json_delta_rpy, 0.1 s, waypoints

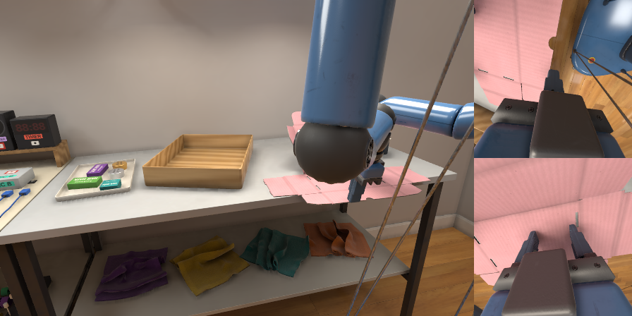R 453 -58 756, 13 0 -99, -1 -100 0, 64. L 288 58 763, 21 0 -98, -98 0 -21, 0. Base. Camera -321 458 1121, 93 -13 -34, -15 -99 -3

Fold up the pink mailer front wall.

{"right": {"position": {"x": -1.1, "y": -0.4, "z": -10.8}, "rotation": {"roll": 0.3, "pitch": -0.1, "yaw": 0.0}}, "left": {"position": {"x": -0.2, "y": -4.3, "z": -3.7}, "rotation": {"roll": 0.0, "pitch": 0.1, "yaw": -0.9}}, "base": {"forward": 0.1, "left": 0.2, "turn_left": 0.0}}
